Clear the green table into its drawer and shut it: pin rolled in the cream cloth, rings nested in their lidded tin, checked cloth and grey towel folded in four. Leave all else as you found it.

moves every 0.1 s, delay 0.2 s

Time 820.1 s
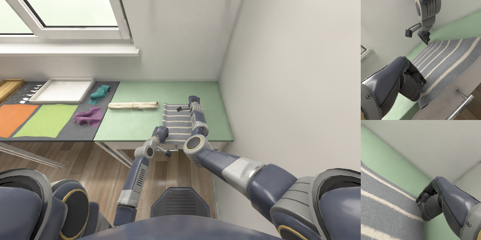C554 R521668407501591542500458591000t521544580i518542622m506544575r490540567l478539560e517605289 L480669343515591539469542415000t521456580i519460621m506457574r490459566l478462559e452630224 E500554

R508480477502497500500 L499489496501499500500i499496502
R509477469502495500500 L498488494501497500500
R510476464503494501500 L498487492502496500500
R511476463503495501500 L497485490503494500500
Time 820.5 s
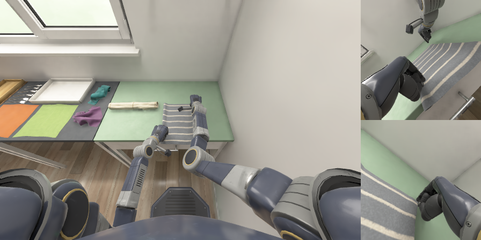C554 R524660400500590544498456590000t521544580i517548625m506544575r490540567l478539560e520617275 L479665342515590540470543415000t521456580i517452625m506457574r490459566l478462559e453629223 E500554

R512476463502495501500 L495484488503493500500
R512476463502494501500 L495484488503494499500
R513476462502495500500 L495484488503494499500
R513477463503495500500 L495484488503494500500
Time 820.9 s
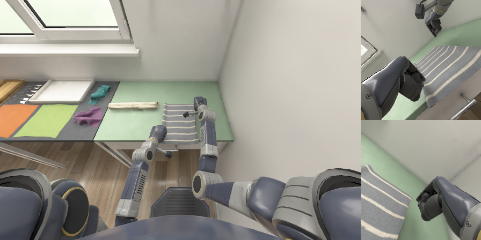C554 R528649384495588547491453588000t521544580i517548624m506544575r490540567l478539560e530627259 L477658339511589545478546414000t521456580i517452625m506457574r490459566l478462559e457627216 E500554

R510484474 L496488491502495500500
R505493489
R502499499499500500500
hold
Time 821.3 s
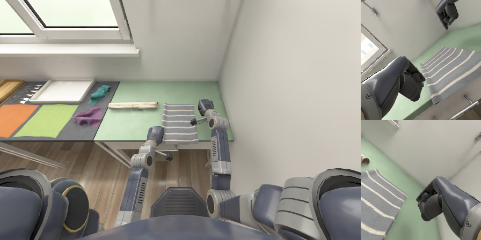C554 R531641372492586550486450585000t521544580i517548624m506544575r490540567l478539560e538631251 L475653335509587549484549415000t521456580i517452625m506457574r490459566l478462559e460624211 E500554

R501501499500500500500
R501500498
hold
hold
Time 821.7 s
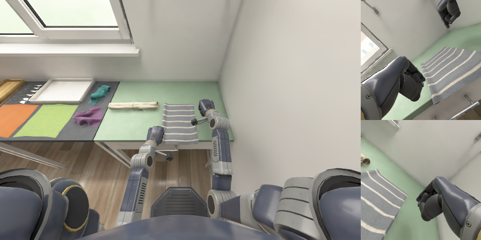C554 R532641372492587549486450586000t521544580i517548624m506544575r490540567l478539560e538631250 L475653335508587549484549414000t521456580i517452625m506457574r490459566l478462559e461623210 E500554

Lt500500501i500499501
Lt500500511i499488503m500500506r500501502
Lt498512533i500468504m499494525r499501519l501502509
Lt495538542i502452501m498469544r498486544l500496532
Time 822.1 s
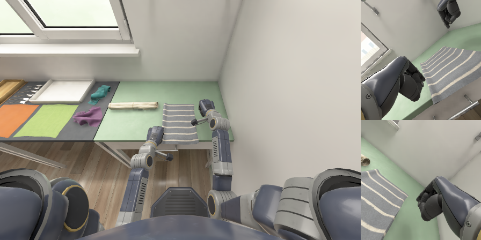C554 R532641372492587549486450586000t521544580i517548624m506544575r490540567l478539560e538631250 L475653335508587549484549414000t521456583i517450625m506457576r490460566l478462559e461624211 E500554

Lt495550531i503455498m498445542r497453552l495468547
Lt497543511i504470496m499449524r498440535l496434532
Lt499524499i503484496m500467506r499454512l496444512
Lm500485500r500475500l497470496
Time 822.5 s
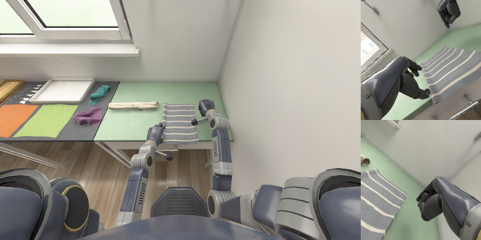C554 R532641372492587549486450586000t521544580i517548624m506544575r490540567l478539560e538631250 L475653335508587549484549414083t516503625i519401626m504408626r487420623l476431609e461624211 E500554

R500499499 Lr500488498l499489495
hold
Rt500500503i500504501m500500501
Rt498497520i499520504m500501513r500499506l500500502
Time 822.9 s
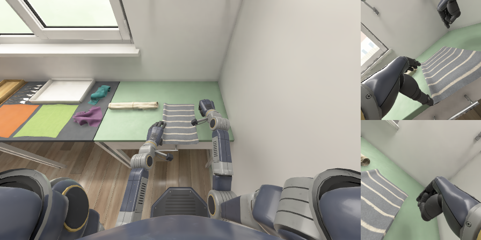C554 R532641372492587549486450586000t521544580i517548624m506544575r490540567l478539560e538631250 L475653335508587549484549414096t516512623i521394624m504394626r487394622l472397603e461624211 E500554

Rt496478540i498538504m499513534r499503528l501497516
Rt495455540i503551500m498544547r498532551l499513540
Rt496451523i504538497m499554535r498560547l494546545
Rt498464504i504523495m499543515r499557525l494566524
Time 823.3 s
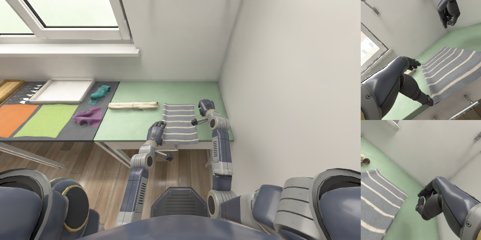C554 R532641372492587549486450586012t519534611i516573629m505549600r489539586l478536570e538631250 L475653335508587549484549414096t515512623i521394624m504394626r487393621l472396602e461624211 E500554

Rt499483497i502510497m500523501r499537503l497548503
Rm500512500r500516498l499524494
Rm500507500l500508496
hold
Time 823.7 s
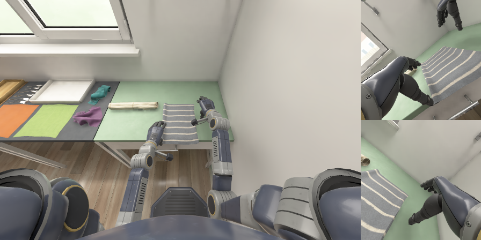C554 R532641372492587549486450586096t515490624i520602626m504601625r488602622l473598605e538631250 L475653335508587549484549414096t515512623i521394624m504394626r487393621l472396602e461624211 E500554

Rl500502499
L499500494502499500500t500496501i500505501m500505499r500505500l500503502
L498502482504497500500
L497504471506496499500t500491501i500508501m500510500r500505500l500503502
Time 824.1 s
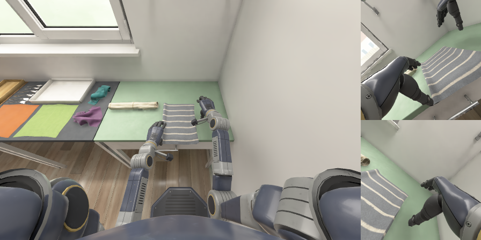C554 R532641372492587549486450586096t515488623i521603625m504606626r488607622l472604602e538631250 L475653334508587549485550415096t515511623i521396625m504395625r487395622l472397603e461623209 E500554

L497505467506495499500i500506500m500506500r500505500l500503502
L496506468506495499500t499494500i500505500m500506500r500511500l500508504
L496508471506495499500t499495500i500505500m500505500r500505500l500504502
L497511475506496499500t500494500i500505500m500506500r500505500l500507503
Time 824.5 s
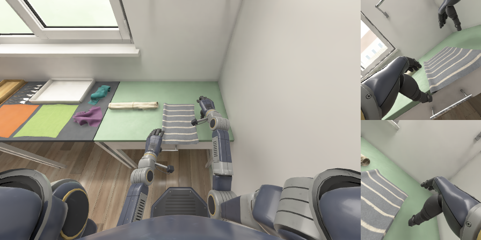C554 R532641372492587549486450586096t515488623i521603625m504606626r488607622l472604602e538631251 L474654323506582556491557418084t516503624i521404625m504403625r487401621l472401605e460616199 E500554

L497515481505496500500t500494500i500505500m500505500r500505500
L498519486504497500500t500495500i500505500m500510500r500511500l500510502
L499523491503498500500t500495500i500505500m500505500r500505500l500505501
L499525495503498500500t500490500i500511500m500505500r500505500l500505500
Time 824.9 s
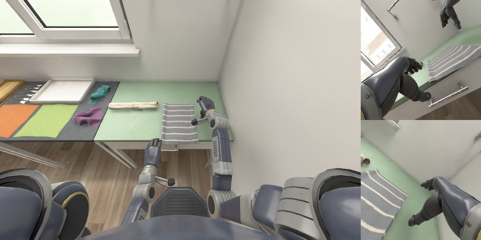C554 R532641372492587549486450586096t515488623i521603625m504606626r488607622l472604602e538631251 L472661313503577564496564423069t515495624i521411625m504412625r487412622l472411609e456609190 E500554

L499526497504498500500t500495500i500505500m500505500r500505500l500504500
L499526497504499500500t500491500i500505500m500510500r500506500l500505500
L499525498503499500500t500496500i500505500m500505500r500505500l500505500
L499524499503498500500t500496500m500505500r500505500l500504500
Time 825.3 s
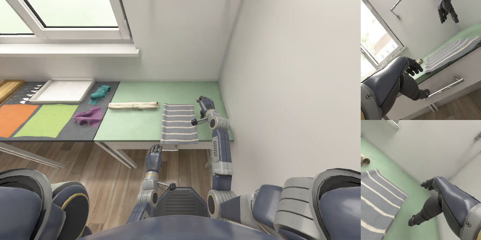C554 R532641372492587549486450586096t515488623i521603625m504606626r488607622l472604602e538631251 L471672312502573568498568427053t515488624i521419625m504420625r487419622l472418609e453613194 E500554

L500523502503499500500t500497500i500505500m500504500r500505500l500504500
L500522504502500500500t500496500i500505500m500505500r500505500l500504500
L500520506502500500500t500496500r500504500
L499519507502500500500t500496500i500503500m500502500r500503500l500503500
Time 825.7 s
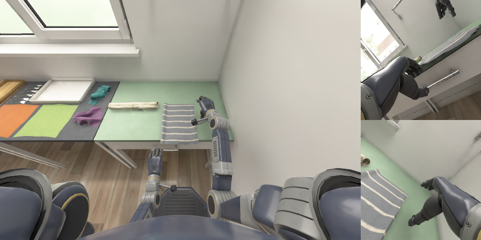C554 R532641372492587549486450586096t515488623i521603625m504606626r488607622l472604602e538631251 L471681313501570571499571430043t515483624i521425625m504425625r487424622l472422609e453617198 E500554

L499519507502500500500t500499500r500502500
L500519507502500500500t500494499i500504499m500502500r500502500l500502500
L500519507502500500500t500499500i500501500m500499500
L500516506502500500500t500494499i500503500m500502500
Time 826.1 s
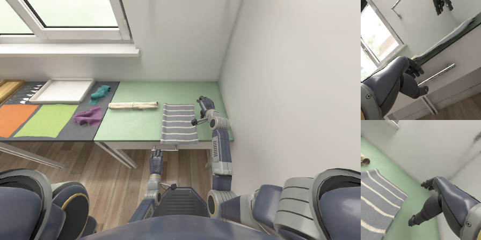C554 R532641372492587549486450586096t515488623i521604625m504606626r488607622l472604602e538631251 L471691317501568574500574432035t515479624i521429625m504428625r487428622l472426609e452623208 E500554

L500508503t500500501i500499500m500501500
Lt500496500i500502500
Lt500502500i500499500
Lt500501500
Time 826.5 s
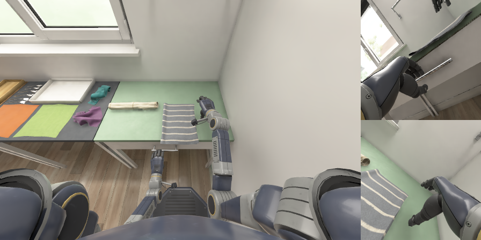C554 R532641372492587549486450586096t515488623i521604625m504606626r488607622l472604602e538631250 L471695318501566575500575434030t515476624i521431625m504430625r487429622l472427609e451626213 E500554

hold
hold
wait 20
L500500504
L500501508
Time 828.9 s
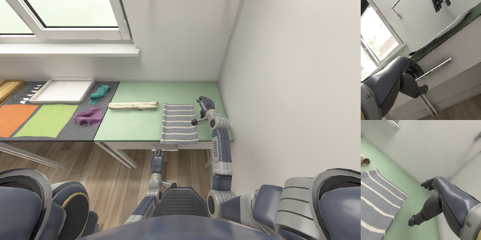C554 R532641372492587549486450586096t515488623i521604625m504606626r488607622l472604602e538631251 L471695318501567575500575433031t515476624i521430625m504430625r487429622l472427609e451626213 E500554

L500501509
L500501509
L501501509
L501500509
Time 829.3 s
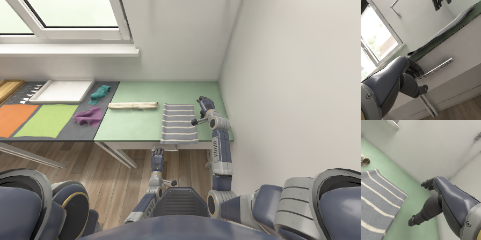C554 R532641372492587549486450586096t515488623i521604625m504606626r488607622l472604602e538631250 L471696322501567575500575433031t515476624i521430625m504430625r487429622l472427609e451627216 E500554

L500500509
L500501508499500501500
L500500505
L500499501500500500500
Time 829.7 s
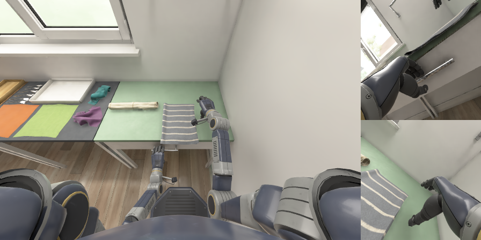C554 R532641372492587549486450586096t515488623i521604625m504606626r488607622l472604602e538631250 L471696326501567575499575433031t515476624i521430625m504430625r487429622l472427609e451628218 E500554

hold
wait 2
Lt500495500i500504500m500505500r500505500l500505500
hold
Lt500495500i500504500m500505500r500505500l501505500
